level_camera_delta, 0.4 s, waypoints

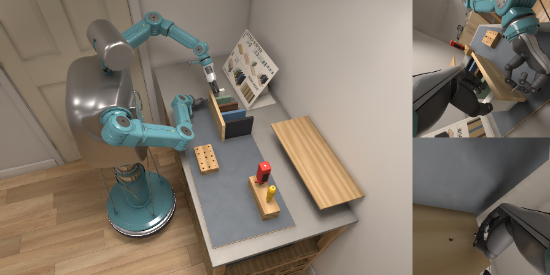R 10 1145 1209, 93 9 37, -32 70 64, 0, tips 18 38 106, 19 53 108, 6 44 68. L 46 1058 1215, 30 95 9, -27 -1 96, 36, tips 15 -22 124, 21 -72 125, 4 -73 125. Base. Camera 1219, 0 78 63, 100 0 0

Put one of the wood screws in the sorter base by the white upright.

R500500500500500500503t500495500i499506500m500500501 L500500500500500500501t500500500i500500500m500500500 B500500500
